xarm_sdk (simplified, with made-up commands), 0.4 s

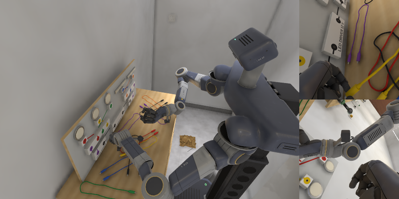R 478 -10 295, 98 6 19, -6 100 0, 11, tips 17 28 107, 17 65 108, 6 43 74, -10 41 66, -21 39 60. L 599 73 74, 22 11 -97, -44 90 0, 1, tips 18 -34 106, 18 -57 107, 7 -44 66, -10 -41 58, -22 -41 53. Base. Camera 302 626 878, 16 -79 -59, -98 -21 2
right.set_servo_cartesian([478.3, -10.3, 295.5, 0.1, 79.1, 3.7])
right.set_gripper_position(100)
right.move_thumb(17.2, 28.2, 106.7)
right.move_index(17.4, 65.4, 107.7)
right.move_middle(6.2, 43.5, 74.0)
right.move_ring(-9.8, 40.6, 65.9)
right.move_little(-20.7, 38.9, 59.7)
left.set_servo_cartesian([599.2, 73.2, 74.0, -180.0, 13.9, -153.6])
left.set_gripper_position(7)
left.move_thumb(17.7, -34.4, 105.9)
left.move_index(18.5, -56.9, 107.5)
left.move_middle(6.6, -43.6, 65.5)
left.move_ring(-9.7, -40.7, 58.1)
left.move_little(-21.5, -40.7, 52.9)
base.move(0.0, 0.0, 0.0)

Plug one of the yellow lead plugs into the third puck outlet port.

right.set_servo_cartesian([479.9, 51.2, 252.9, -0.6, 78.8, -0.6])
right.set_gripper_position(99)
right.move_thumb(17.1, 28.0, 106.8)
right.move_index(16.9, 65.4, 107.7)
right.move_middle(6.4, 43.6, 74.4)
right.move_ring(-9.9, 40.7, 65.9)
right.move_little(-20.4, 38.8, 59.7)
left.set_servo_cartesian([540.3, 88.8, 152.3, -180.0, 11.1, -173.0])
left.set_gripper_position(0)
left.move_thumb(18.9, -44.0, 101.4)
left.move_index(20.6, -48.0, 102.3)
left.move_middle(6.6, -44.1, 63.5)
left.move_ring(-9.7, -41.5, 56.9)
left.move_little(-21.5, -41.6, 51.2)
base.move(0.2, 0.0, 0.0)
